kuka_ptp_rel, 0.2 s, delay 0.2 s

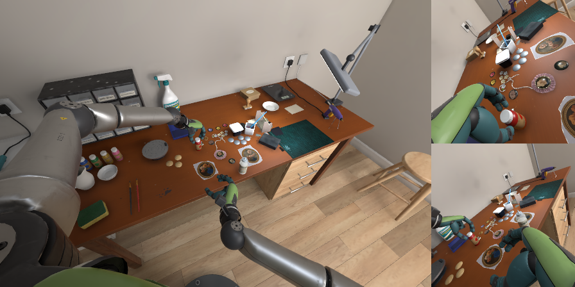R joints 34 12 -88 101 149 60 -30, 430 181 107, 30 83 -46, 94 -34 0, 52, tips 15 13 124, 24 80 125, 6 80 125, -10 40 66, -21 39 59. L joints 77 53 -109 69 99 -24 -9, 644 379 77, 0 1 -100, -94 35 0, 35, tips 15 -22 124, 24 -72 125, 6 -73 125, -10 -42 59, -22 -40 53. Camera 122 34 701, 62 29 -73, 42 -91 0

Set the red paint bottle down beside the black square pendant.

L: PTP_REL {A1 0.24, A2 0.15, A3 -0.03, A4 0.26, A5 -0.19, A6 -0.17, A7 0.24}
L: GRIP(37.5)
L: SET_little({little_x -0.6, little_y -0.6, little_z 2.1})
